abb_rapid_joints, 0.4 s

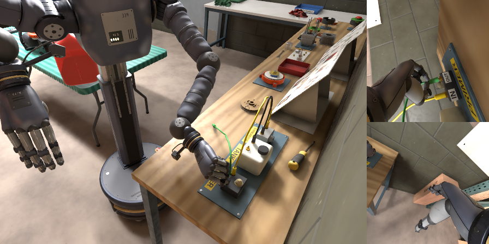R joints -26 121 19 115 82 -42 51, 521 -342 272, 0 0 -100, 100 0 0, 96, tips 15 -12 123, 21 106 124, 4 106 125, -13 107 122, -28 104 102. L joints 59 8 -90 63 -20 -64 31, 719 58 76, 66 66 -36, -73 67 -11, 0, tips 14 -38 105, 19 -52 108, 7 -45 63, -10 -43 56, -22 -42 51. Torso joints 766. Base. Camera 977 -294 626, -64 43 -63, 56 83 0
T_ROB_R: MoveAbsJ [-26.1,120.9,19.4,115.4,81.9,-41.9,51.2], vmax, fine, tool0;
T_ROB_R: g_MoveTo 96.0;
T_ROB_R: Set_thumb [14.9,-12.0,123.1];
T_ROB_R: Set_index [21.1,105.6,124.2];
T_ROB_R: Set_middle [3.9,106.3,125.3];
T_ROB_R: Set_ring [-12.5,106.7,121.6];
T_ROB_R: Set_little [-28.1,104.3,102.2];
T_ROB_L: MoveAbsJ [59.0,7.7,-90.1,63.0,-20.4,-64.0,31.4], vmax, fine, tool0;
T_ROB_L: g_MoveTo 0.0;
T_ROB_L: Set_thumb [14.4,-38.4,105.0];
T_ROB_L: Set_index [19.4,-52.2,108.5];
T_ROB_L: Set_middle [6.7,-44.7,62.9];
T_ROB_L: Set_ring [-10.4,-42.8,56.1];
T_ROB_L: Set_little [-21.9,-41.9,51.2];
Set_torso [765.8];
Set_base [0.0,0.0,0.0];

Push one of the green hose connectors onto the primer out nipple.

T_ROB_R: MoveAbsJ [-27.0,121.5,19.8,114.6,82.5,-41.6,50.9], vmax, fine, tool0;
T_ROB_L: MoveAbsJ [57.6,6.8,-90.6,60.1,-21.1,-62.4,32.8], vmax, fine, tool0;
T_ROB_L: g_MoveTo 0.3;
T_ROB_L: Set_thumb [18.4,-48.4,100.0];
T_ROB_L: Set_index [21.4,-40.2,100.5];
T_ROB_L: Set_middle [6.6,-44.5,63.6];
T_ROB_L: Set_ring [-10.6,-43.0,55.8];
T_ROB_L: Set_little [-21.5,-41.9,51.1];
Set_torso [764.7];
Set_base [-0.1,0.0,0.0];
